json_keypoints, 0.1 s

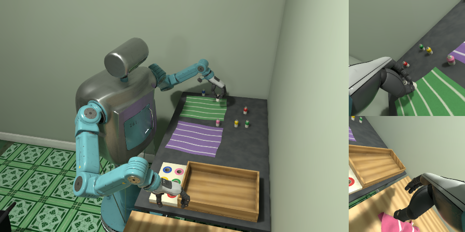R 576 -323 210, 0 0 -100, 79 61 0, 65, tips 15 7 125, 21 87 125, 4 87 125. L 313 556 115, 0 0 -100, -93 -36 0, 14, tips 15 -33 124, 21 -60 125, 4 -64 125. Base. Camera 982 -846 1072, -48 66 -58, 83 56 -4
{"right": {"points": [575.7, -322.6, 330.1, 542.5, -348.8, 210.0, 609.5, -296.9, 210.1], "thumb": [15.2, 7.1, 124.5], "index": [21.1, 86.7, 125.4], "middle": [4.2, 87.0, 125.3]}, "left": {"points": [313.3, 555.6, 235.3, 297.5, 549.5, 115.3, 328.7, 561.7, 115.3], "thumb": [15.0, -33.3, 124.0], "index": [20.8, -60.0, 124.9], "middle": [4.1, -63.7, 125.1]}, "base": [0.0, 0.0, 0.000]}

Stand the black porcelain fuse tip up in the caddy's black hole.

{"right": {"points": [575.6, -322.8, 330.1, 542.3, -348.9, 210.0, 609.6, -296.8, 210.1], "thumb": [14.9, 6.9, 124.5], "index": [21.1, 87.4, 125.3], "middle": [4.1, 87.5, 125.3]}, "left": {"points": [348.8, 510.1, 235.3, 339.0, 507.3, 115.3, 358.2, 512.9, 115.3], "thumb": [15.5, -43.8, 120.8], "index": [20.2, -54.0, 122.8], "middle": [4.6, -58.1, 123.2]}}
